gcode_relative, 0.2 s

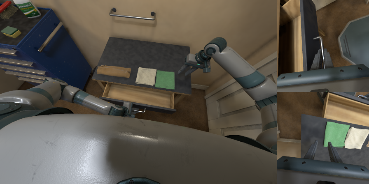R 578 -239 871, 11 18 -98, 0 98 18, 43. L 310 51 669, 31 -42 -85, -94 1 -35, 12. Base. Camera 114 9 1472, 41 6 -91, 15 -99 0

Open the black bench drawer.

T2 G91 G1 X-16.2 Y0.3 Z0.0 A0.0 B0.0 C0.0 S0.0
